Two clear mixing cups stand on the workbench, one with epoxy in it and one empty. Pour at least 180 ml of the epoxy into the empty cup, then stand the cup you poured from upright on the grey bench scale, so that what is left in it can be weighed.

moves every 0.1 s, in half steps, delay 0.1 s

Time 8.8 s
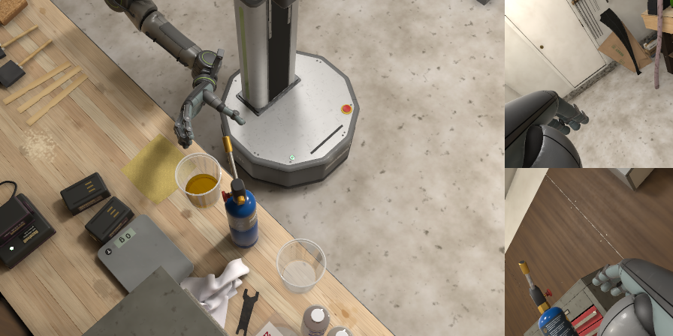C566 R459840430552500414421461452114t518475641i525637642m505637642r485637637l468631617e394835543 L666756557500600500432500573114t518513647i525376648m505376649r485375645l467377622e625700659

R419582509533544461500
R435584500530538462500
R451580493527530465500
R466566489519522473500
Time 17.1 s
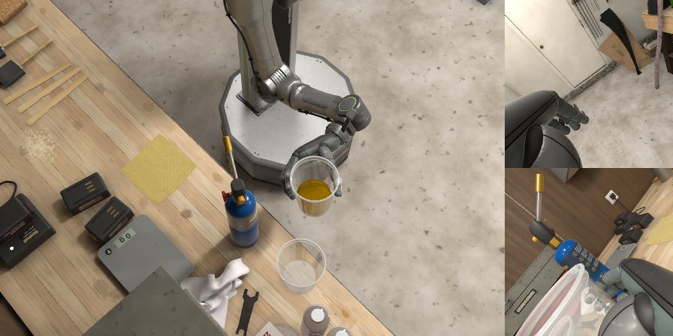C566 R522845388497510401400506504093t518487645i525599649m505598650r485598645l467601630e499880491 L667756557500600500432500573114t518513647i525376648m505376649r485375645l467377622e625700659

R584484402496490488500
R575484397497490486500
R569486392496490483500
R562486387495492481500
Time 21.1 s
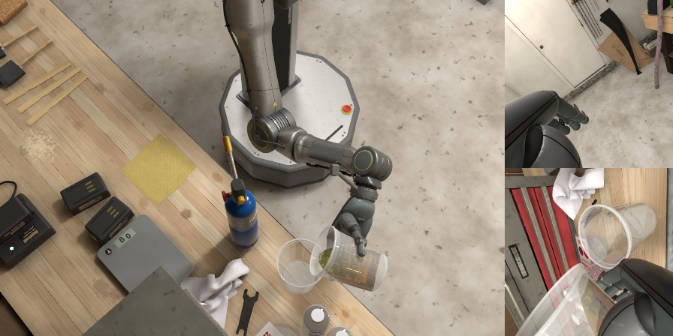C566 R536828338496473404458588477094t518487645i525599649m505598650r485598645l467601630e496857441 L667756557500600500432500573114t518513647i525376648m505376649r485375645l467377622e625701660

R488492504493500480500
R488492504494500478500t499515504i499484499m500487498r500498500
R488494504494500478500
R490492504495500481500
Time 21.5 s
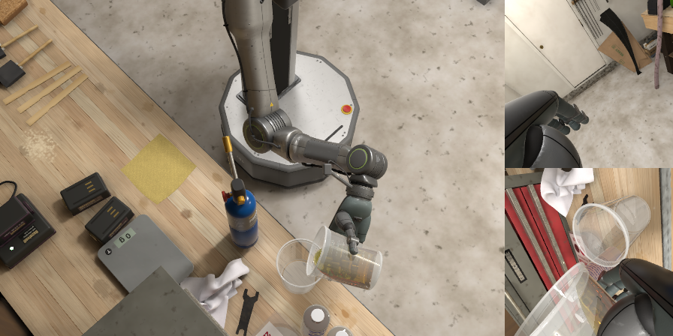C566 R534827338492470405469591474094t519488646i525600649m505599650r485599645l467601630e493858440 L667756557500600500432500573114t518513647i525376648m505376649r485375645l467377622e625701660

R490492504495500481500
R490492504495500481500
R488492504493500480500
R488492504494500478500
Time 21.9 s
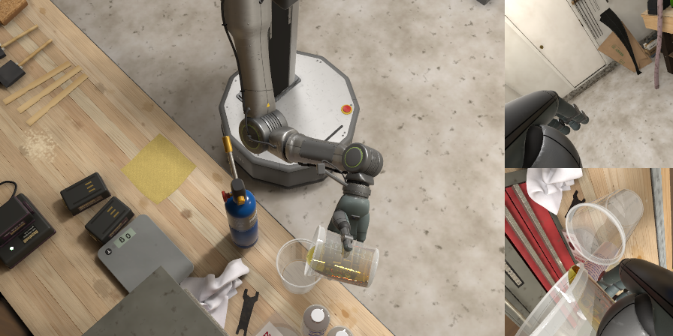C566 R532826339488468406479593471095t518486646i525600649m504598650r485599645l467601630e491858440 L667756557500600500432500573114t518513647i525376648m505376649r485375645l467377622e625701660

R488492504494500478500
R488492504494500478500
R487492506494500478500
R485492505492500476500
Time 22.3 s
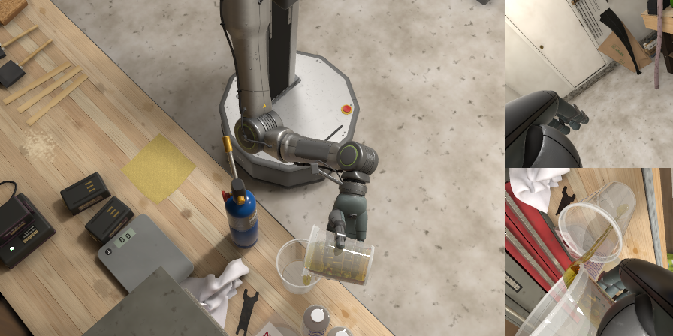C566 R531825339484466407491594467095t518486646i525600649m504598650r485599645l467601630e488858440 L667756557500600500432500573114t518513647i525376648m505376649r485375645l467377622e625701660

R485492505492500476500
R485494505492500476500
R485494505494500478500
R488496504496500483500
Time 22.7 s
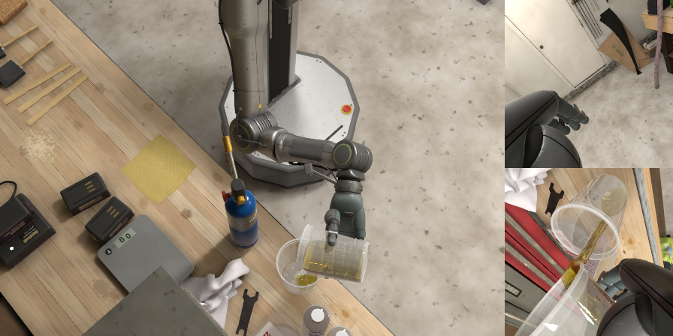C566 R528824340479465409504593463095t518486646i525600649m504598650r485599645l467601630e484858440 L667756557500600500432500573114t518513647i525376648m505376649r485375645l467377622e625701660

R490496503496500488500
hold
R497496503
hold
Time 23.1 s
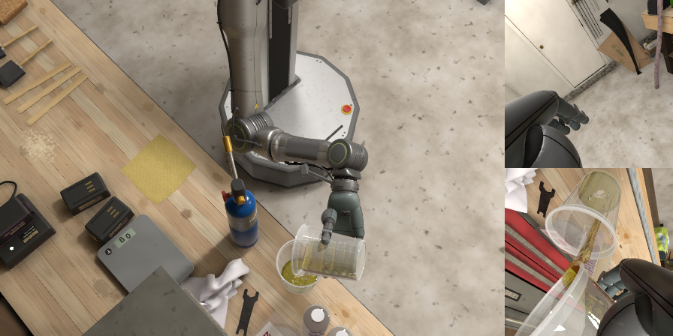C566 R527824340476464410512591461095t518486646i525600649m504598650r485599645l467601630e481858440 L667756557500600500432500573114t518513647i525376648m505376649r485375645l467377622e625701659

hold
hold
hold
hold
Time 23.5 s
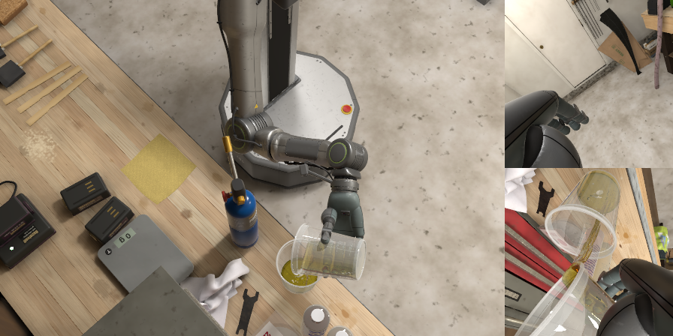C566 R527824341476464410512591461095t518486646i525600649m504598650r485599645l467601630e481858440 L667756557500600500432500573114t518513647i525376648m505376649r485375645l467377622e625700659

R497498501
hold
hold
hold
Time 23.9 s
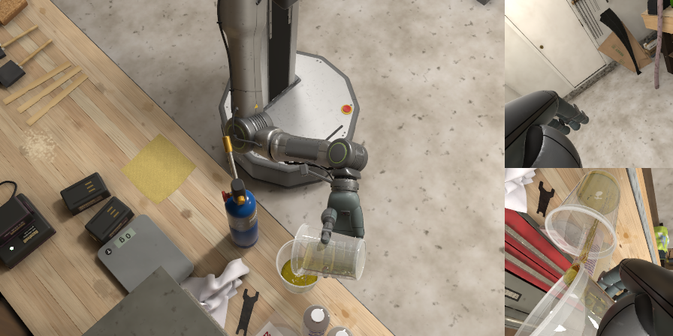C566 R527824341476464410512591461095t518486646i525599649m504598650r485599645l467601630e481858440 L667756557500600500432500573114t518513647i525376648m505376649r485375645l467377622e625700659

hold
hold
hold
hold
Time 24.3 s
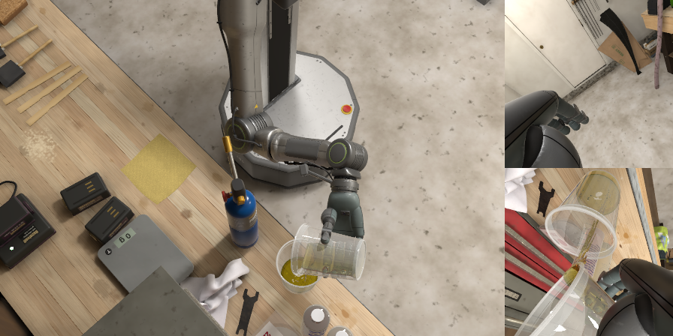C566 R527824341476464410512591461095t518486646i525599649m504598650r485599645l467601630e481858440 L667756557500600500432500573114t518513647i525376648m505376649r485375645l467377622e625701659

hold
hold
hold
hold
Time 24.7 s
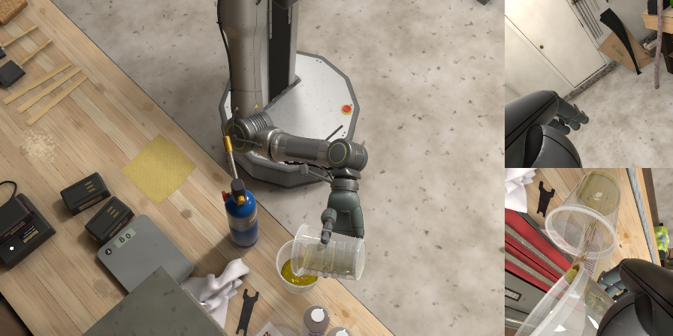C566 R527824341476464410512591461095t518486646i525599649m504598650r485598645l467601630e481858440 L667756557500600500432500573114t518513647i525376648m505376649r485375645l467377622e625701659

hold
hold
hold
hold
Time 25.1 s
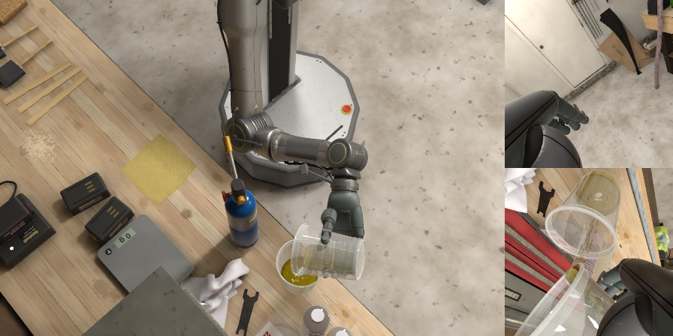C566 R527824341476464410512591461095t518486646i525599649m504598650r485598645l467601630e481858440 L667756557500600500432500573114t518513647i525376648m505376649r485375645l467377622e625701659

hold
hold
hold
hold
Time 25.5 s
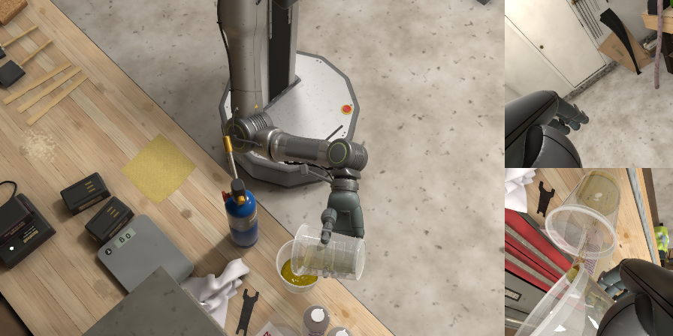C566 R527824341476464410512591461095t518486646i525599649m504598650r485598645l467601630e481858440 L667756557500600500432500573114t518513647i525376648m505376649r485375645l467377622e625700659

hold
hold
hold
hold
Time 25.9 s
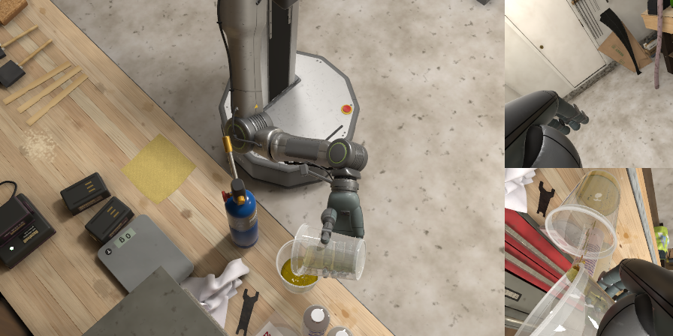C566 R527824341476464410512591461095t518486646i525599649m504598650r485598645l467601630e481858440 L667756557500600500432500573114t518513647i525376648m505376649r485375645l467377622e625700659

hold
hold
hold
hold
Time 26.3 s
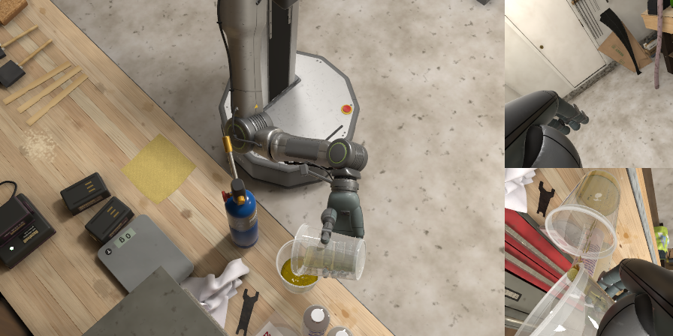C566 R527824341476464410512591461095t518486646i525599649m504598650r485598645l467601630e481858440 L667756557500600500432500573114t518513647i525376648m505376649r485375645l467377622e625700659

hold
hold
hold
hold
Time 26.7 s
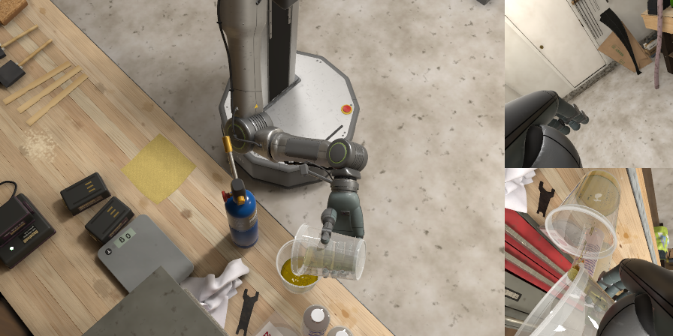C566 R527824341476464410512591461095t518486646i525599649m504598650r485598645l467601630e481858440 L667756557500600500432500573114t518513647i525376648m505376649r485375645l467377622e625700659

hold
hold
hold
hold
